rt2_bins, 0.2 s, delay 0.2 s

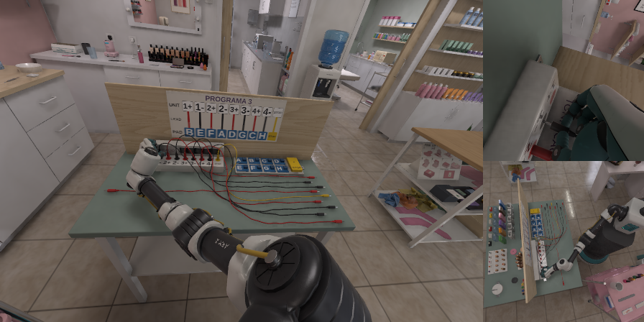R 682 -543 69, 9 -89 -44, 100 10 0, 0, tips 18 36 105, 19 56 108, 6 45 62, -10 43 56, -22 42 50. Base. Head -62 34. Camera 95 -82 574, 31 -73 -61, -88 -46 11

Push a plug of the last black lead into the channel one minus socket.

0 128 128 128 128 128 128 254 128 130 126 129 127 126 128 128 128 128 128 128 128 128 128 128 128 128 128 128
